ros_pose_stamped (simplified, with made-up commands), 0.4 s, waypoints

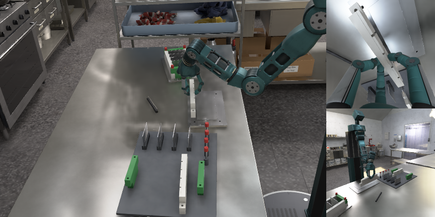R 526 -190 112, -2 1 -100, -53 85 2, 11, tips 0 -7 151, 24 14 152, -6 3 152. Base. Camera 490 1200 953, 9 -83 -55, -100 -7 -6
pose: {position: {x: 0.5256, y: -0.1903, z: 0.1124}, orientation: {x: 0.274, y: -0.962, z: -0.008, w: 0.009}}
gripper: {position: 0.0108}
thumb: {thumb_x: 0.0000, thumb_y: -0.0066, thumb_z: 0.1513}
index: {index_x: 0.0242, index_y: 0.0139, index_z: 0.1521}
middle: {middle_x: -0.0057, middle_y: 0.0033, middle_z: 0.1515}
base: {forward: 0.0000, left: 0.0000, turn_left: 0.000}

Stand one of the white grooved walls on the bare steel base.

pose: {position: {x: 0.5185, y: -0.2138, z: 0.0854}, orientation: {x: 0.268, y: -0.963, z: -0.004, w: 0.009}}
gripper: {position: 0.0000}
thumb: {thumb_x: 0.0000, thumb_y: 0.0080, thumb_z: 0.1426}
index: {index_x: 0.0024, index_y: 0.0011, index_z: 0.1413}
middle: {middle_x: 0.0141, middle_y: -0.0086, middle_z: 0.1367}
base: {forward: -0.0003, left: 0.0000, turn_left: -0.001}
